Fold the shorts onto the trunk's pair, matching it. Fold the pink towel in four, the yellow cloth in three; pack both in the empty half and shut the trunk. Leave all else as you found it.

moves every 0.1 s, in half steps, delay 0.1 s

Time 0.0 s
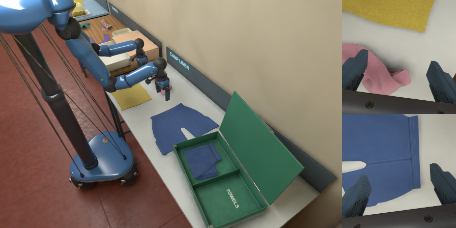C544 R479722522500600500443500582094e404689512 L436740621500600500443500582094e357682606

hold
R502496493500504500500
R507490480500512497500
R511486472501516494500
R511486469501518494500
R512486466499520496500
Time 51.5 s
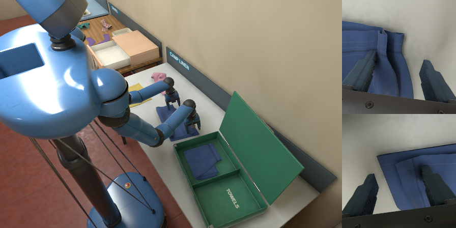C544 R528772491514599503405514474070e472708425 L497771547513599504595486528070e421709502

R525498506 L525498506
R523498508 L523500508
R521500504 L523500508
R518500504 L519500506499500498500
R516498505 L519498506
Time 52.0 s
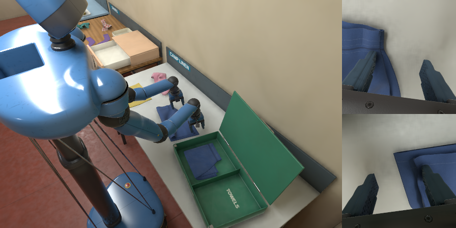C544 R534772493514599503405514474070e476704428 L504771549513599504595486528070e428704505

R516498505 L516498505
R516498505 L518498504
R511500502 L511500502
hold
hold
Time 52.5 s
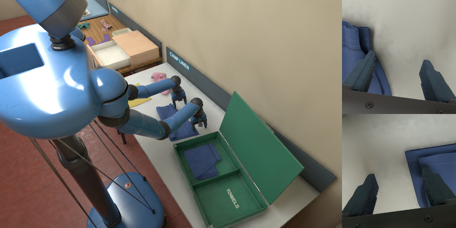C544 R538772494513599503405514473070e480702431 L508771550514599504595486528070e432701507

hold
hold
hold
R497480502498492501500 L496478498500492500500
R496460505498484501500 L491456494497486500500
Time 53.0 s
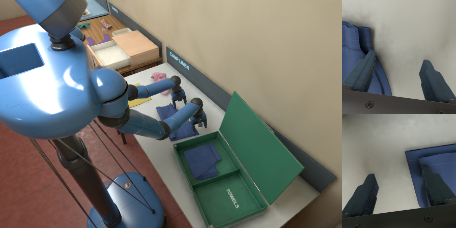C544 R538772494513599503405514473070e480702431 L507771550513599504595486529070e432701507

R495450504497482502500 L488448491497482500500
R494452505497480502500 L487450490497480500500
R495456506497478502500 L487456490497480500500
R495462506497478502500 L486466491497478500500
R494472509497476502500 L483480488497476500500
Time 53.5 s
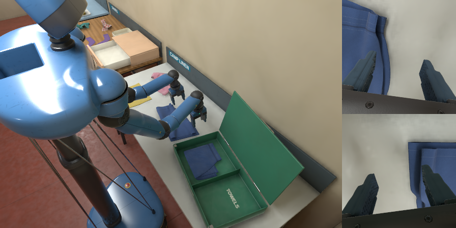C544 R537759495511599503412511455070e480701431 L504757548514599504588486546070e428704505

R492482509497474502500 L482488486496476498500
R490484510497472502500 L480490483495474496500
R488482511500472503500 L478490481493470498500
R485484514498470504500 L478490477494470499500
R485486514497466502500 L478490474496468498500
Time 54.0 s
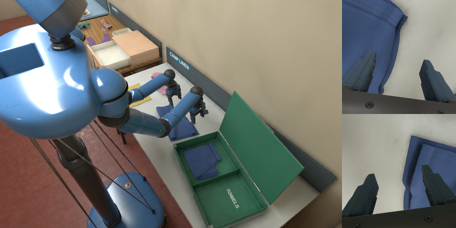C544 R534754498508600503426508433070e480700433 L499754543515599503572487568070e423708501

R484484515500466503500 L475492471495466496500
R484486515498466504500 L473492468493466498500
R482486516498464504500 L473494465493466498500
R479486516498464504500 L472494463495464496500
R478488517498464504500 L473494460495464496500
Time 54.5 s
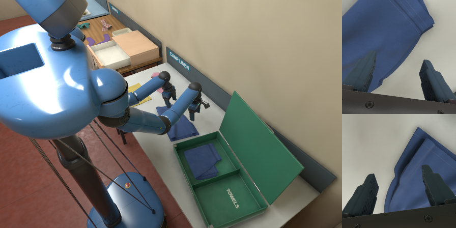C544 R530750502503600503453504412070e480698436 L492752534517599504546489588070e415712496

R478490517498464504500 L474494459493466498500
R478492517498466501500 L473496458493466498500
R478492517498466501500 L475498456495468496500
R478492517498468504500 L476498458495470496500
R478494517498470504500 L476496458496470498500
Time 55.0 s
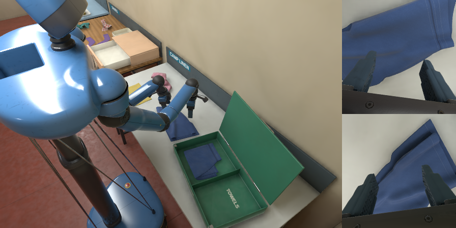C544 R523748507500600502485502401070e479696440 L485751523519598505515493599070e405716489

R479496516500472503500 L477498460494472499500
R479496516500474503500 L477500460494474499500
R480498513498476501500 L479498463496476498500
R480498513498478501500 L481498464496478498500
R481498512500478503500 L480500467496480498500
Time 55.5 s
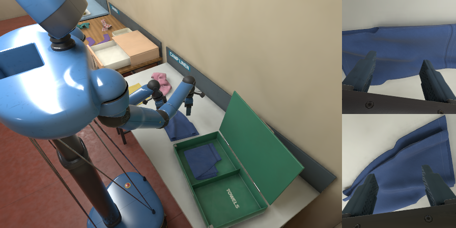C544 R518747511497600500510500401070e478694443 L479750512519598506489497599070e397718483

R482498513500480503500 L482500466496482498500
R484500512498482501500 L483500468496482498500
R486500511498484501500 L485500471497484500500
R490498507498490501500 L491500482499490498500
hold
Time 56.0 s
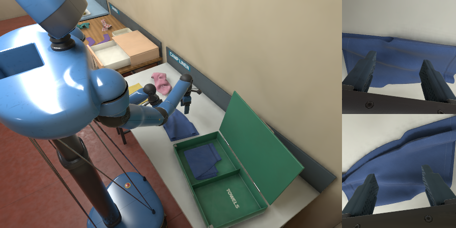C544 R513747515496600498527499404070e477692446 L474750503520598506472500596070e390719481

hold
hold
R500504497 L500504500
R499518498e500520497 L500516500e501518502
R500532500e499536498 L498530501e503534500
R500534500e500540500 L498534501e503540500
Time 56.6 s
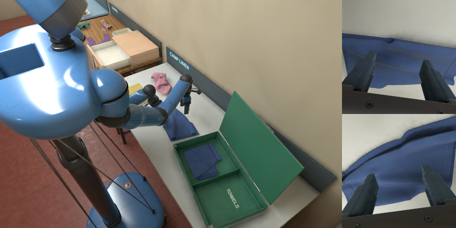C544 R513748515496600498528499404070e477693446 L474752503520598506472500596070e389720480

R501524502e500530500 L500526500e503528500
R500512500 L502512499
hold
L499500498
hold
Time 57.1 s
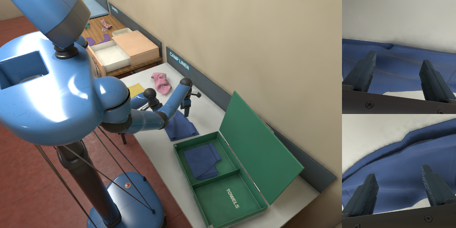C544 R513754515495600498528499404070e477700446 L474757503520598506472500596070e389726480

hold
R500516500 L510512503
R500532500501498502500 L518524504
R499542498 L525534504
R500548497502498499500 L529538505500498500500
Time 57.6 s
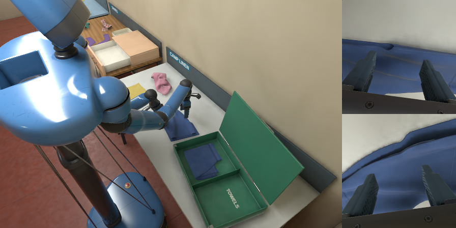C544 R513758515495600498528499404070e477700446 L476760504520598506472500596070e390726481

R500554497502498499500 L532540506
R499552498 L531540504
R500544500501498502500 L526534505500500500500
R500534500 L521528504
R499518498 L511514502
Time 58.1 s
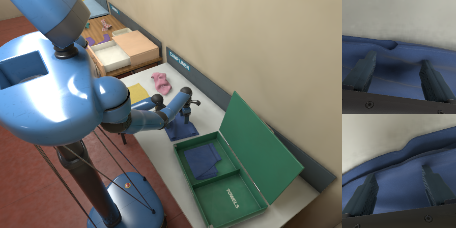C544 R513771514495600498530500405070e477699446 L484771505519598506471500596070e396726482

hold
hold
L499500498500498500500
hold
hold
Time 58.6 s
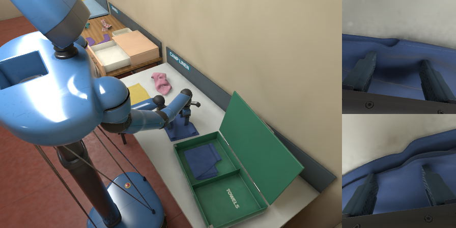C544 R513774514494600499530500405070e478699447 L485773505520598506470500595070e397726482

hold
R500502500 L500502500
R500504500
R500504500 L500502500
R500504500 L501502502
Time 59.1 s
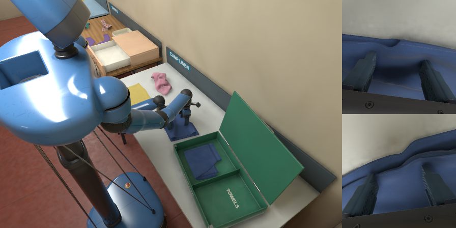C544 R513774514494600499530500405070e478699447 L485774505519598506470500595070e397726482

R500504500 L501502502
R499504498 L500504500
R499504498 L500504500
L500504500
R499506498 L502504499
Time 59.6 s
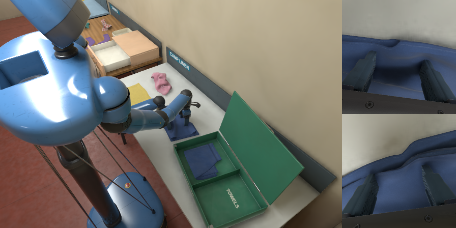C544 R513775514495600499530500405070e478699447 L486774505520598506470500595070e397726482

hold
L500504500
hold
R499506498
L501506502
hold
R499508498 L500504500
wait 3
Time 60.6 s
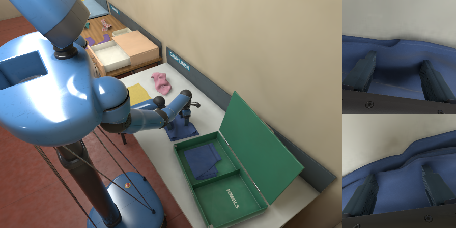C544 R513775514495600499530500405070e478698447 L486775505520598506470500595070e397726482

R499506498
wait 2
R499506498500500500490 L500506500500500500490
R499508498500500500490 L500506500500500500490
R499508498501500502490 L500504500500500500490
R500506500501500502490
L500506500500500500490
R498508501500500500497 L500506500498500501492
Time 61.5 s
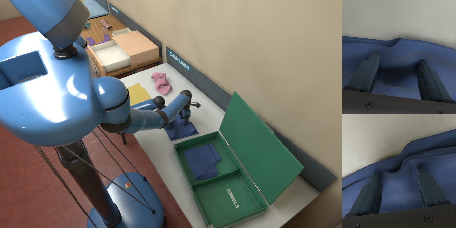C544 R513775514495600499530500405054e478699447 L486775505520598507470500595060e397726482

hold
hold
R499506498
hold
R499506498500500503500
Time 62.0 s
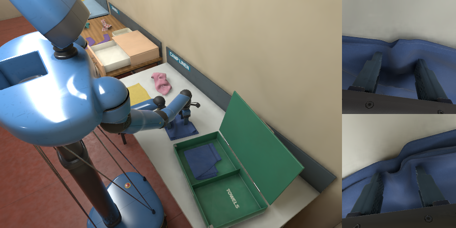C544 R513775514496600499530500405052e477699447 L486775505520598506470500595053e397726482

R499506498500500503503
hold
hold
hold
hold
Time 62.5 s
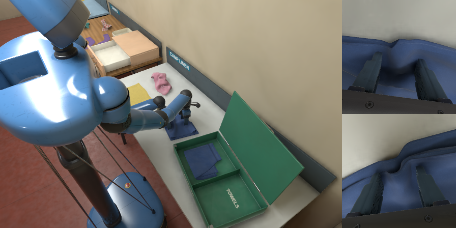C544 R513775514495600499530500405055e478698447 L486775505520598506470500595053e397726482

R500506500500500500497
hold
hold
R499506498501500502490 L501506502500500500490
R499508498501500502490 L500506500500500500490
R499508498498500501490 L500504500500500500490
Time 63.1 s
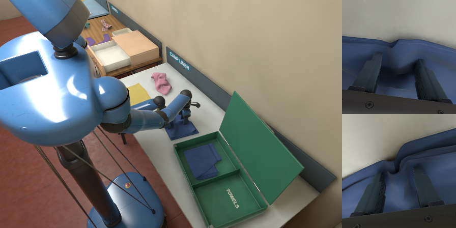C544 R513775514495600499530501405043e478699447 L486775505520598506470500595053e397726482

hold
L501506502
R500506500501500502500 L500506500500500500494
L500506500
hold
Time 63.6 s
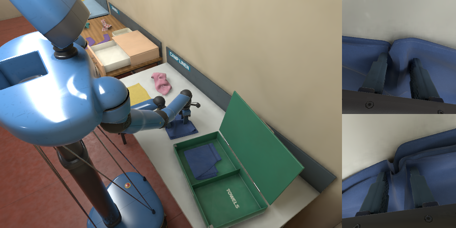C544 R513775514495600499530500405036e478698447 L486775505520598506470500595038e397726482

R499508498500500500503
L498508501
R498506501
hold
hold
R499506498498500501497
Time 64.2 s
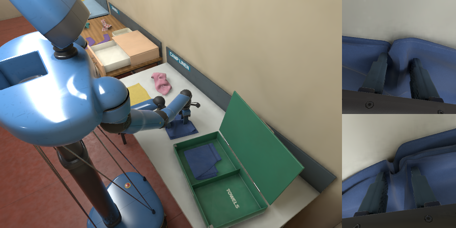C544 R513775514495600499530500405038e478698447 L486775505520598506470500595038e397726482

hold
hold
R499506498501500502490 L500506500498500501490
R499506498501500502490 L500506500498500501490
R500508500500500500496 L498506501501500502490
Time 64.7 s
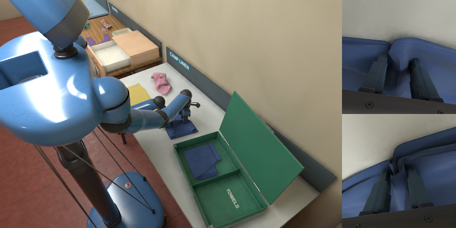C544 R513775514495600499530500405026e478699447 L486775505520598506470500595037e397726482

hold
R499506498 L500508500500500500494
hold
hold
hold
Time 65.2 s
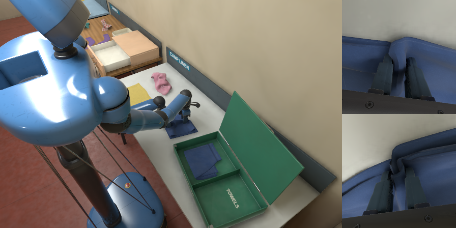C544 R513775514495600499530501405023e477699447 L486775505520598507470500595023e397726482

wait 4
R500506497498500501490 L498506501498500501490
R500506497498500501490 L498506501498500501490
R500506500500500500490 L500508500500500500490
hold
hold
R500508497500498503493 L498508501498502501492
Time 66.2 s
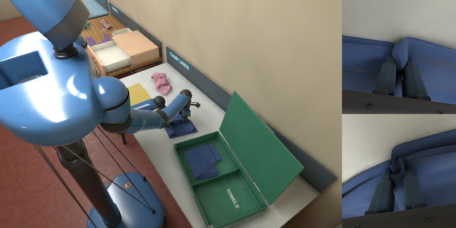C544 R513775514496600499530501405015e477699447 L486775505520598506470500595015e397726482

R500508497498498501493 L497508500498502501492
R500508497498500501494 L499508498501500502494
R500508497500500500494 L499508498501500502494
R500508497500500500494 L498508501498500501494
hold
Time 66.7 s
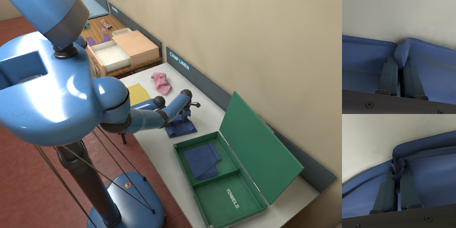C544 R513775514495600500531501405011e478699447 L486775505520598507470499595012e397726482

R500506497
hold
R500508497
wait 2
R500506497 L499506498
R500498497e500490500 L499500498e497492500
R500486497e500476500 L497486500e497478500
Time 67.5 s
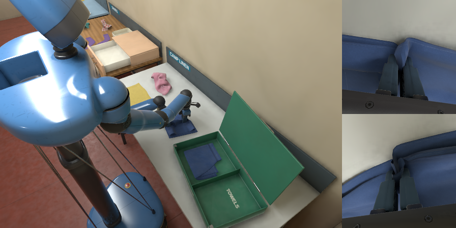C544 R513775514495600500531501405010e478699447 L486774506520598506470500595011e397726482

R500470497e501462502 L499472498e499464498
R499454498e500458500 L500456500e500458500
R499444498e499460498 L499444498e500456500
R499448498e499460498 L499446498e500458500
R500456500e501458502 L500456500e500458500
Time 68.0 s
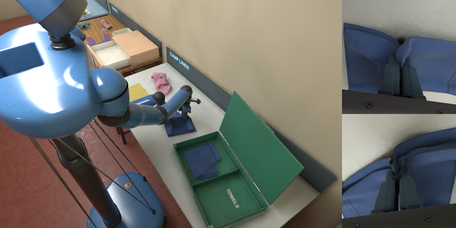C544 R513765514495600499531501405010e477690446 L486765506520598506470500595008e397716482

R500460500e501456502 L500462500e500460500
R500458500e500458500 L500458500e500458500
R500458500e500458500 L500458500e500458500
R500458500e501458502 L500456500e500458500
R500458500e501458502 L499458498e500460500
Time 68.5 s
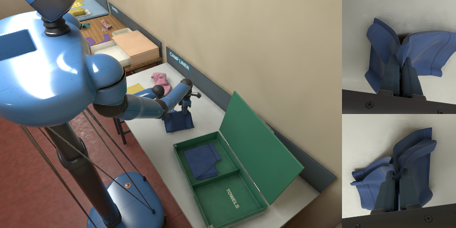C544 R513752514495600499531501405010e477676446 L486752506520598506470500595008e397702482

R499460498e501458502 L500460500e500460500
R499460498e500458500 L500460500e500458500
R500462500e501456502 L500462500e499458498
R500472500e502454506 L499472498e497460500
R500484500e501472504 L499486498e497476500
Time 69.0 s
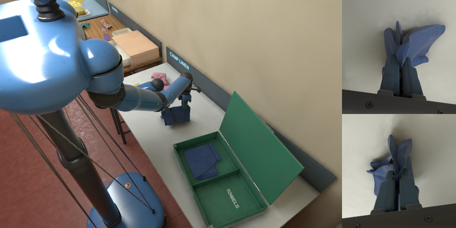C544 R513742514495600499531501405010e477667446 L486742506520598506470500595008e397693482

hold
L500498500
hold
hold
hold
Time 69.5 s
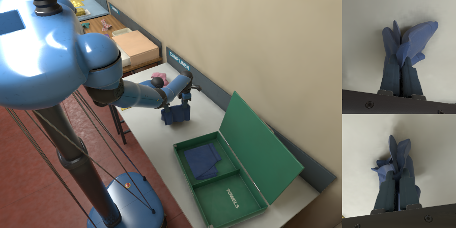C544 R513740514495600499531501405010e478663447 L486740505520598506470500595008e397690482

hold
hold
hold
hold
hold
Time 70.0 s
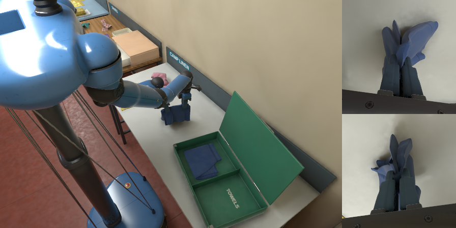C544 R513740514495600499531501405010e478663447 L486740505520598506470500595008e397690482

hold
hold
hold
hold
hold
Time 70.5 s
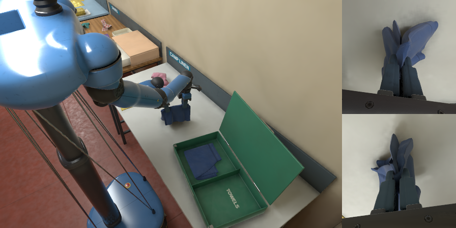C544 R513740514495600499531501405010e478663447 L486740505520598506470500595008e397690482

hold
hold
hold
hold
hold
R502480496500506500500 L498480501503506500500
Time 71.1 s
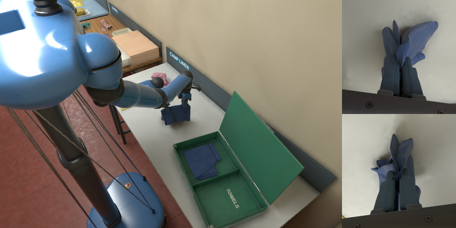C544 R513740514495600499531501405010e478663447 L486740505520598506470500595008e397690482

R503462490501512502500 L500462500503510500500
R503456488503512500500 L502454499503512500500
R505456486503512500500 L502456499503512500500
R505460486503512500500 L502460499503514500500
R505466486503514500500 L503464500503514500500
